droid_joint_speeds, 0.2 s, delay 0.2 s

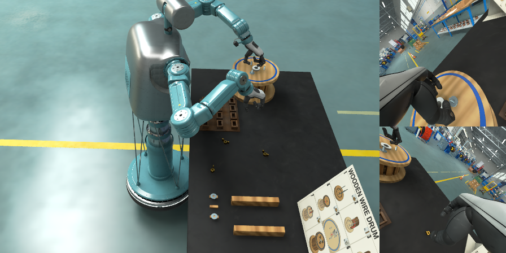R joints 105 104 -75 132 -94 76 -150, 363 -416 1104, 0 1 -100, 100 -1 0, 26, tips 16 18 124, 15 75 125, 6 43 74. L joints 108 19 -97 94 75 -59 53, 528 -26 1047, -6 -5 -100, -86 51 3, 20, tips 17 -22 106, 17 -71 108, 6 -44 74. Torso joints 306. Base. Camera -240 -1513 2157, 20 69 -69, 97 -25 2

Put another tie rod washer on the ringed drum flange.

[0.00, -0.01, 0.00, -0.01, 0.00, 0.00, 0.00, 0.74, 0.000, 0.000, 0.000, 0.000, 0.000, 0.000, 0.000, 0.000, 0.000, 0.00, 0.00, 0.00, -0.01, 0.01, 0.00, -0.01, 0.79, 0.000, 0.000, 0.000, 0.000, 0.000, 0.000, 0.000, 0.000, 0.000, -0.002, 0.000, 0.000, 0.00]
